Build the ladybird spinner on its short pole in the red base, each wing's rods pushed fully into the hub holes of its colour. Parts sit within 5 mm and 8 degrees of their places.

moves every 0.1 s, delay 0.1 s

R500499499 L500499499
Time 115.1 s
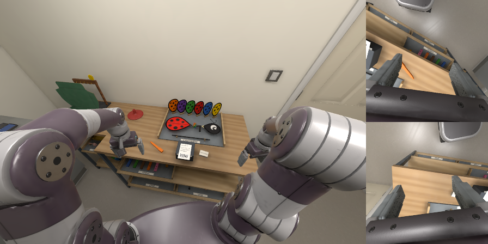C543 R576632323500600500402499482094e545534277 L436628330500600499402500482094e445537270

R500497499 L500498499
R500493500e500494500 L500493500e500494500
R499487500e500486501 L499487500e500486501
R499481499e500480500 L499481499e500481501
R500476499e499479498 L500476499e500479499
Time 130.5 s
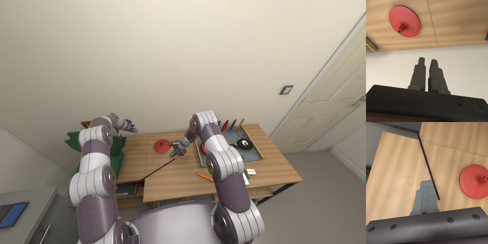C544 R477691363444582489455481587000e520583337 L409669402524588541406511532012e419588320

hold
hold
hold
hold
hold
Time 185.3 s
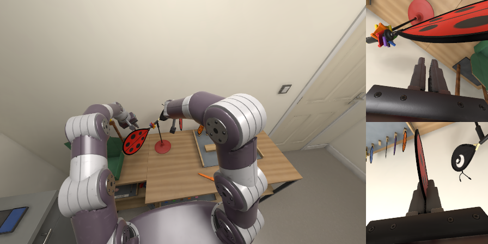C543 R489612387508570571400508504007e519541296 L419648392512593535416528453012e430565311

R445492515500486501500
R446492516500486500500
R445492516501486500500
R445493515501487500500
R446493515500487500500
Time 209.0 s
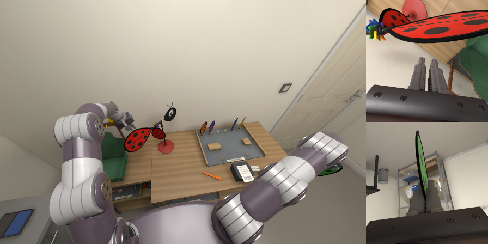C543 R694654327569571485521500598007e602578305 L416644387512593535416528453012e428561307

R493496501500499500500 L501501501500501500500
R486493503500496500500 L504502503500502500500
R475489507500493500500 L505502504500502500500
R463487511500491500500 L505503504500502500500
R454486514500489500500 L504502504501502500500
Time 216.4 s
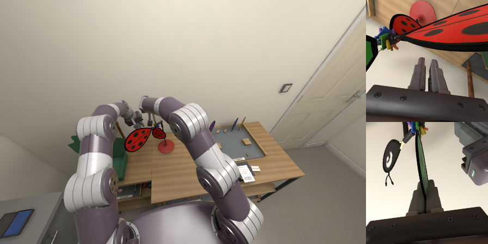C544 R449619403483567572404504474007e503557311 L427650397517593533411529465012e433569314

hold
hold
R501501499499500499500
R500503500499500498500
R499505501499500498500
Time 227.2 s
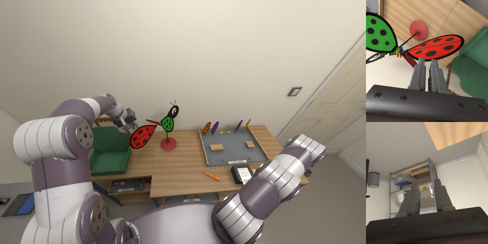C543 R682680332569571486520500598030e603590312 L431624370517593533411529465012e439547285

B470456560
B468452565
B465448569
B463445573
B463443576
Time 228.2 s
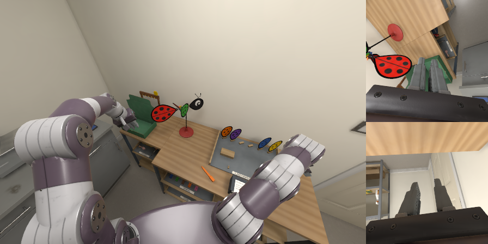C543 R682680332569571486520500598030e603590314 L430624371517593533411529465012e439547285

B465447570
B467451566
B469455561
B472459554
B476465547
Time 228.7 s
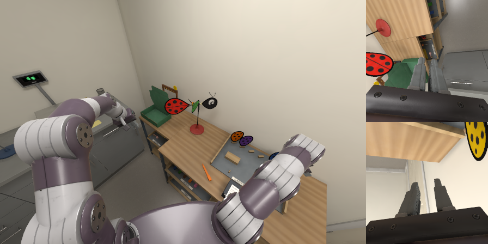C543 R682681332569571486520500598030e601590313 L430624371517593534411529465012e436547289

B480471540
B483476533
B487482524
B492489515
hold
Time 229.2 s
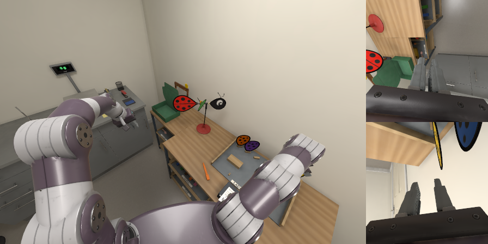C543 R681681332569571486520500598030e601589313 L429624371517593534411529465012e436547288

hold
hold
hold
hold
hold
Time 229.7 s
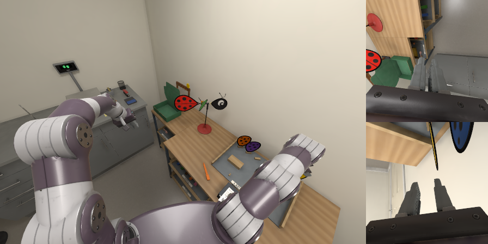C544 R682680332569571486520501598030e602590312 L430624371517593533411529465012e438547288

hold
hold
hold
R500504501 Le501506498
R503510504
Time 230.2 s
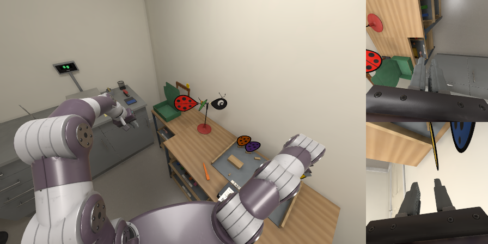C543 R682680332569571486520500598030e602591312 L430624371517593533411529465012e437548288

R506518509500499500500
R508523513
R510528511500498499500
R513526507501498499490
R514521501
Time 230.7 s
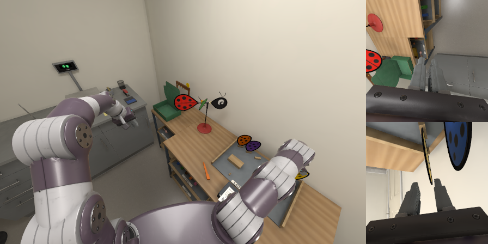C543 R686690337569571487518501598030e603602315 L430622371517593533411529465012e437547287

R515516497
R512511497
R508507497
R504503498
hold
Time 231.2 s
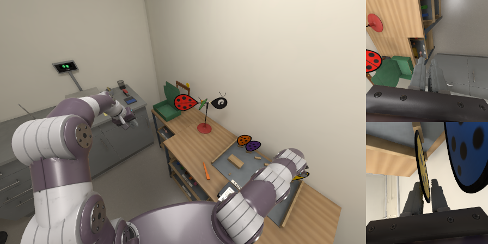C543 R692699337569571488518500598020e606617313 L430622371517593533411529465012e437547288

hold
R499498498500500500480
hold
hold
hold
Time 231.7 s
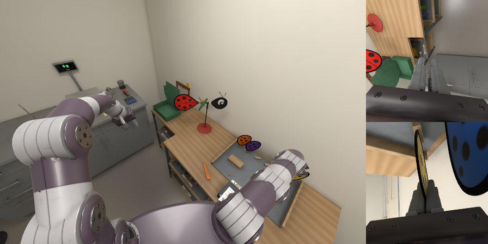C543 R693699337569571488517500598007e606617313 L430622371517593533411529465012e437547287

R499498499
R499492499
R499485499
R499478499
R499472499
R498461498
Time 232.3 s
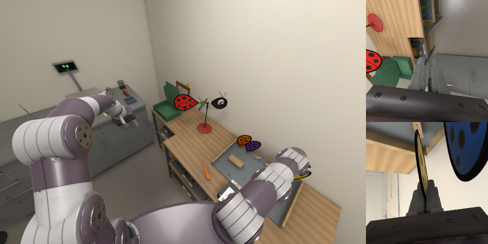C543 R693692337570571488517500598007e606608313 L430622371517593533411529465012e437547287

R498452498
R498447498
R498445498
R499447498
R499453498
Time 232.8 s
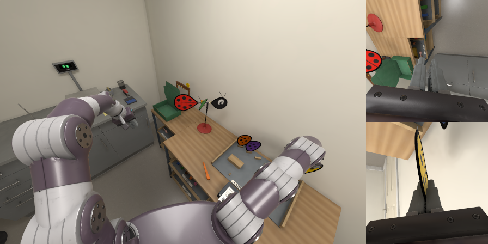C543 R693669337570571488517500599007e603590311 L430622371517593533411529465012e437547288

R499466498
R500478498
R500489499
hold
hold
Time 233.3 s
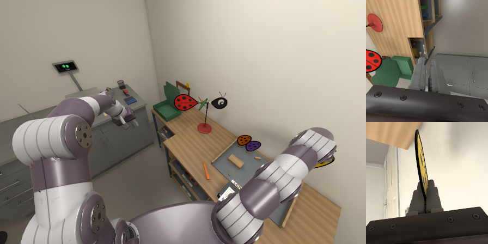C543 R693653337569571488517500598007e601581309 L430622371517593533411529465012e437547288

hold
hold
hold
R498498498
hold
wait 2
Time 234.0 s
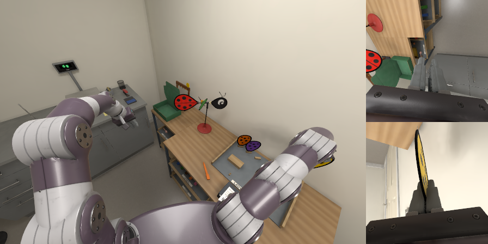C543 R693653337569571488517500598007e600581309 L430622371517593533411529465012e437547288

B501501498
B504505491
B509512482
B515518473
B520523464
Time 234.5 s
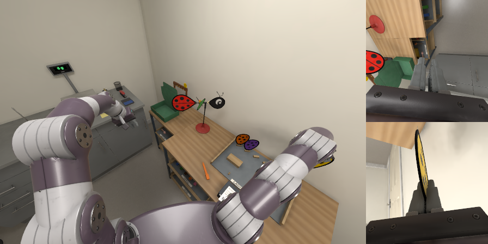C543 R692653338569571488517500598007e599581310 L429622371517593534411529465012e435547288

B524528455
B528532447
B531536441
B535540435
B538543429
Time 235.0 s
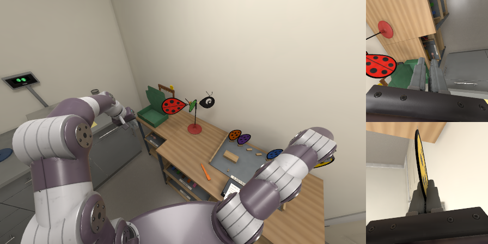C543 R692653338569571488517500598007e600581310 L430622371517593533411529465012e436547288

L498500500 B541545425
B542546423
B543547421
B544548420
B544548420
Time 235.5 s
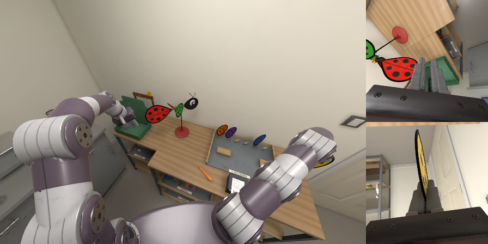C543 R693653338569571488517500598007e601581310 L430622371517593533411529465012e437547288

B543547422
B541545425
B538543428
R500500499 B536540433
B533537440
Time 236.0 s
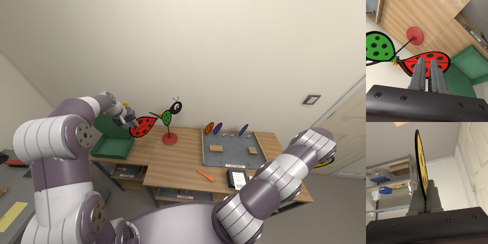C543 R693653337569571488517500598007e601581309 L431622371517593533411529465012e438547288

B528533447
B524528454
B520523462
B515518470
B510513480
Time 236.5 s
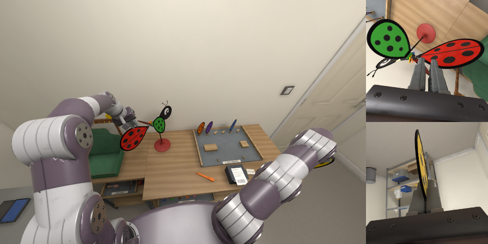C544 R693653337570571488517500598007e602581309 L431622370517593533411529465012e438546287

B505507490
hold
hold
hold
hold
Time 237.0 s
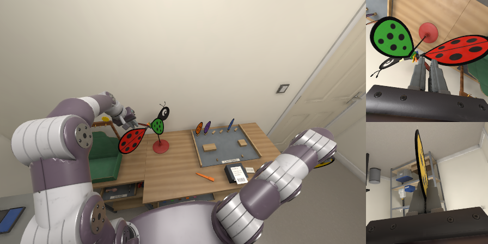C543 R693653337569571488517500598007e600581309 L430622371517593533411529465012e437546287

hold
hold
hold
hold
hold
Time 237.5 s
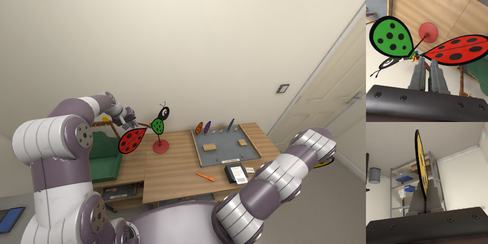C543 R693653337569571488517500598007e601581309 L430622371517593533411529465012e437547287

hold
R493496501500499500500 L495499503
R485492503500498500500 L492499506500499500500
R474486506500496500500 L490500509
R464482508500494500500 L489501510500498500500
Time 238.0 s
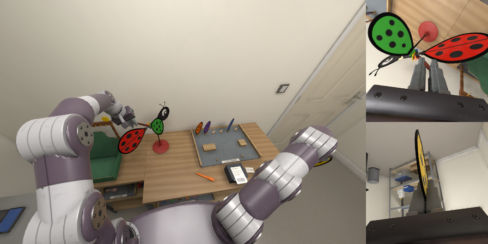C543 R688651338570571489515500599007e598578309 L428622373516593533411529464012e436547289

R456480510500492500500 L489503510
R452479511500491500500 L490504510501499500500
R451479511500491501500 L491505510501499500500
R450480511500491501500 L491506509500498500500
R450481511500491501500 L491507509
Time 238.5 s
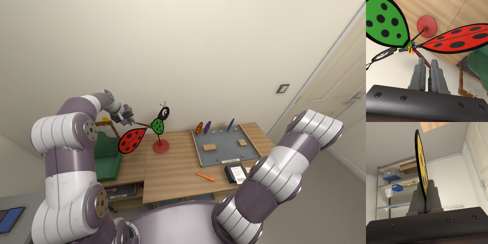C543 R662639345571570502497500600007e580556306 L423625380516593533412528461012e433552296

R450480511500491500500 L491508509501499500500
R450480511500491500500 L492509508501499500500
R449480511500490501500 L492509508
R449481512500490501500 L492510507500499500500
R449481512500490500500 L493510507
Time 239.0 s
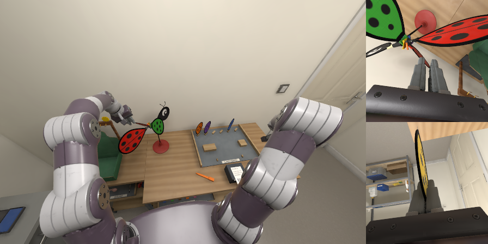C543 R635629352570570515479500598007e563544300 L419630385515593534413529460012e431557302

R450481512500490500500 L494511507501499500500
R450481512500490501500 L494511507501499500500
R449482512500490501500 L495511506
R449482512500489500500 L495512506
R449482512500489500500 L496512506500499500500
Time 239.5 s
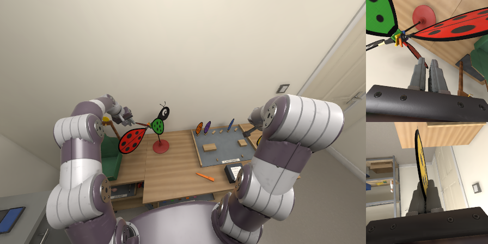C543 R610620358567569527463500593007e551538292 L416636389515593534413529459012e429561306

R449482512500489501500 L496512506
R449483513500489501500 L497512506
R449484513501488500500 L498512506
R449483513501488500500 L500513505
R448483512500488501500 L501513504
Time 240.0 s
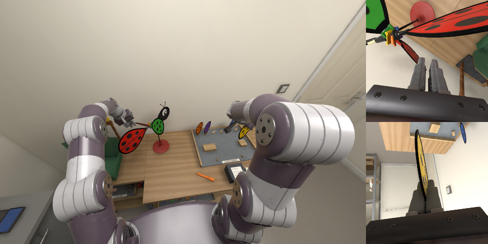C543 R582610365561568541444500583007e542534283 L415644393515593534414529458012e427567310

R448484512500488501500 L503510503
R448484513500488500500 L505508502
R448484513500488500500 L504504501
R448485513500488500500
R447486513500487500500
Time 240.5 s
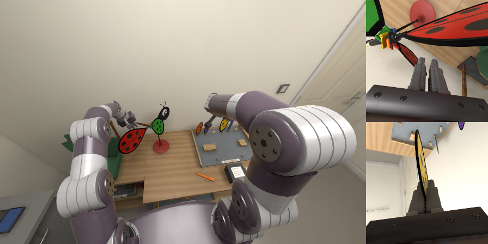C543 R551601372550568554426501567007e537534279 L416649394514593534414529458012e428571313

R447486513500487501500 L500499498
R447486512500487501500
R446486513501487500500
R446487513501486500500
R446488513500486500500
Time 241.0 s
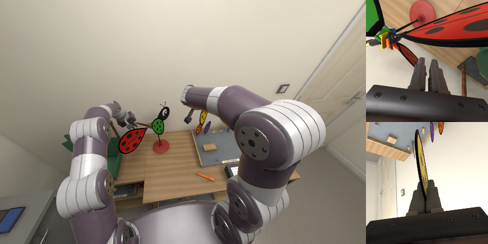C543 R522594379536568564412501548007e532535283 L416649394514593534414529458012e428570312

R446489513500487500500
R445490513501486500500
R445491513501486500500
R446491513500486500500
R446493513500486500500
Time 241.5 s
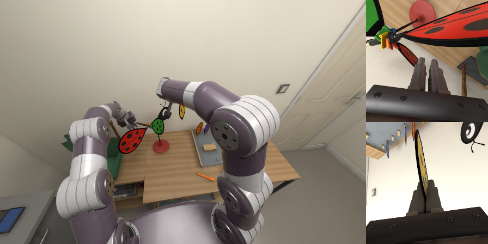C543 R492590387520568571403502525007e523538291 L416649394514593534414529458012e428570312

R445495513501485500500
R444497513501485501500
R445499513501485501500
R446503513501485500500
R446508514501485500500
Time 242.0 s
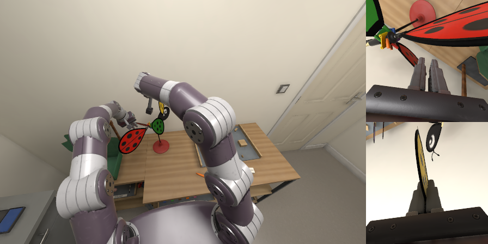C543 R465589393503568574400502502007e513544298 L416649394514593534414529458012e428570312

R449515514501485500500
R453521513501485500500
R464528512501486500500
R475532509501487501500
R486532506501489501500
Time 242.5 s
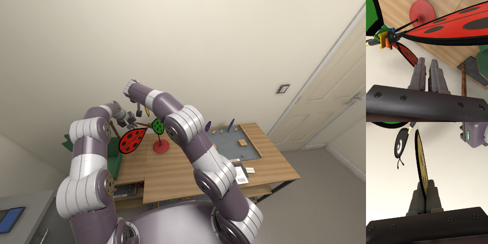C544 R440603400483567572403503474007e499558309 L416649394515593534414529458012e429570312

R494528503500491500500
R498521501
R500514500500498500500
R501507499
hold
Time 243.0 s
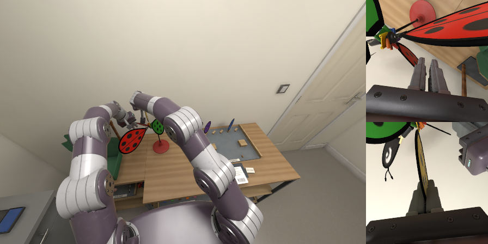C544 R438613402477567570406503466007e499560311 L416649394515593534414529458012e428570312

hold
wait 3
R503499500 L503499499
R504499500
hold
hold
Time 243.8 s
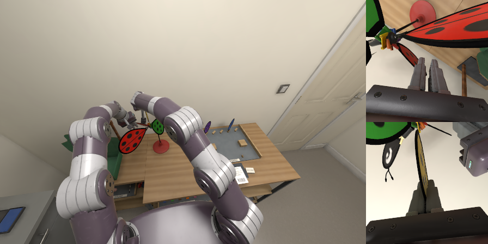C544 R438613402477567570406503466007e499560311 L417649394515593534414529458012e429570312

hold
R501501498
R501503498
R501504499501500500500
R501505499
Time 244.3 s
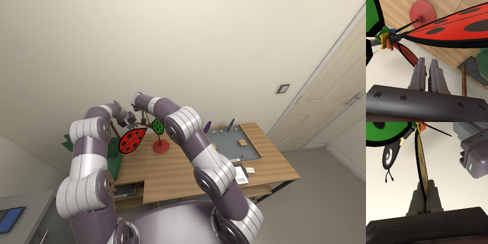C543 R438614402477567570406504466007e499560311 L417649394515593534414529458012e428570312

R501504498
R501503498
hold
R502501499
R502502499
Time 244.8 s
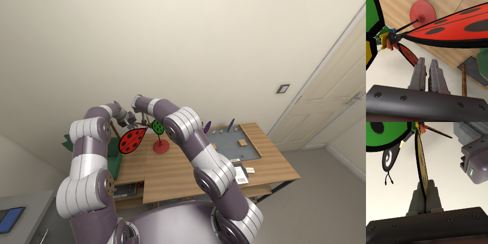C543 R438617402477567571406504466007e498561312 L417649394515593534414529458012e428570312

R502503499
hold
hold
hold
R500501500
R499503501499501499500
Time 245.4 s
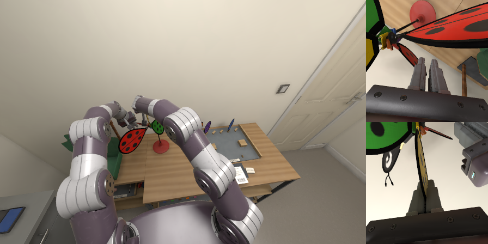C543 R438618402477567571406504466007e498562312 L417649394515593534414529458012e428570312

R500505501498501498500
R500506500
R501508500
R502510499 L502499499
R503512499
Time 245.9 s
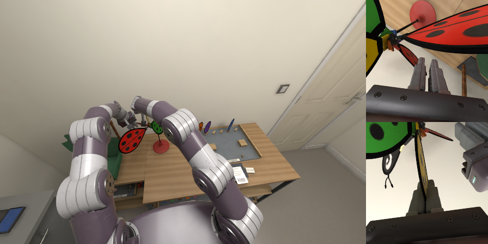C543 R437620403479567571406505467007e497564314 L417649394515593534414529458012e428570313

R503514500
hold
hold
R503511501
R503508500
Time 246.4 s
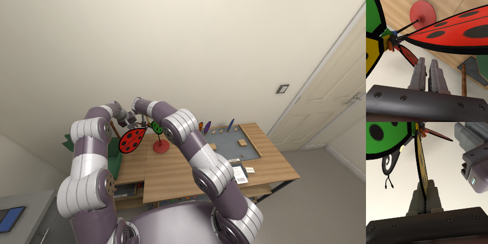C543 R437620404478567571406505467007e496564314 L417649395515593534414529458012e428571314

R503504500
R502500500
R502497500
R502495498
R502495498
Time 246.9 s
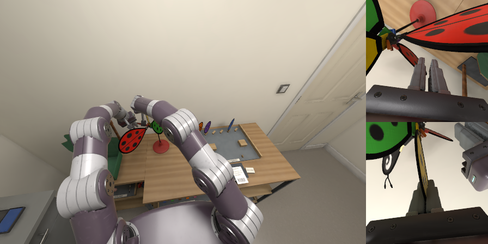C544 R438619403479569570406505467007e497563313 L417649394515593534414529458012e429570312

hold
R501498498
hold
hold
hold
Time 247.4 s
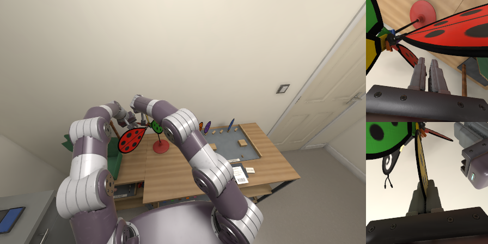C543 R437619403479569570406505467007e497563313 L417649394515593534414529458012e429570312

hold
R504499497501499501500
R506499496502499503500
R510500495504498506500
R513500493506497508500
